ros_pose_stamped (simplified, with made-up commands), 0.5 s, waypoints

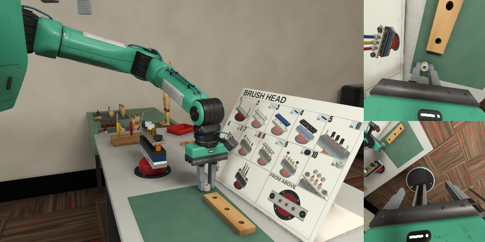R 396 -153 453, 0 0 -100, 0 -100 0, 110. L 613 154 16, 0 0 -100, -88 -47 0, 21. Base. Camera 574 -591 381, -4 97 -24, 100 4 -1
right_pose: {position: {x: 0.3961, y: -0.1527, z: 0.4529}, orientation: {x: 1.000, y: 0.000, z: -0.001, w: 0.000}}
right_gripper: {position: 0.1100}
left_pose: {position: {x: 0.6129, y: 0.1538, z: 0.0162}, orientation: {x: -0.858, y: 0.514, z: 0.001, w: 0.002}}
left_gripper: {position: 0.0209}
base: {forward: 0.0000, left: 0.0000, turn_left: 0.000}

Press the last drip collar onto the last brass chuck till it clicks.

right_pose: {position: {x: 0.3961, y: -0.1526, z: 0.4530}, orientation: {x: 1.000, y: 0.000, z: -0.001, w: 0.001}}
left_pose: {position: {x: 0.5863, y: 0.1719, z: 0.1312}, orientation: {x: -0.848, y: 0.528, z: -0.047, w: -0.028}}
left_gripper: {position: 0.0001}
base: {forward: 0.0000, left: -0.0001, turn_left: 0.000}
